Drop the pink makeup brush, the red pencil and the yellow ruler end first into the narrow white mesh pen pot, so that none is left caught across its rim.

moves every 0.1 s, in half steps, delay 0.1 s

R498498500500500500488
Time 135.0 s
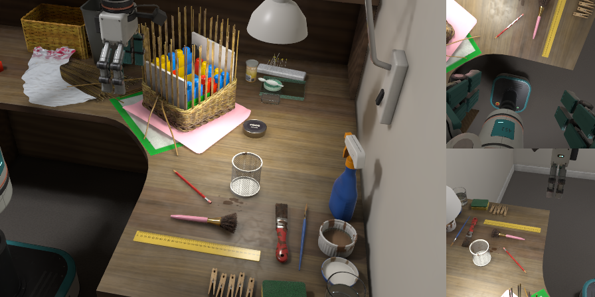C537 R451631485500600500483500401120e342522504

R502502498
R508512494500500500476
R520528491
R532542487500500500489
R543556483
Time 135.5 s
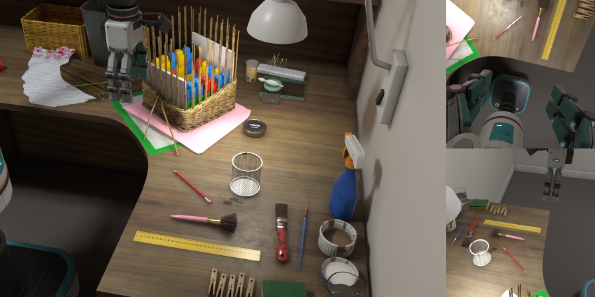C537 R457640483500600500483500401084e350524502

R551568480500500500486
R555572478
R555572478500500498486
R555572480
R555572480500500498489
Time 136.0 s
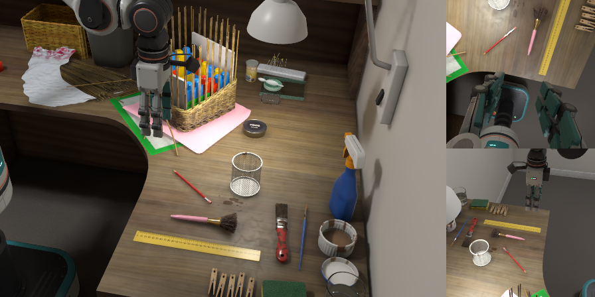C537 R471659478500600500483500401060e373534497

R557572478
R557572478500502500496
R555572480
R555572480
R555572480
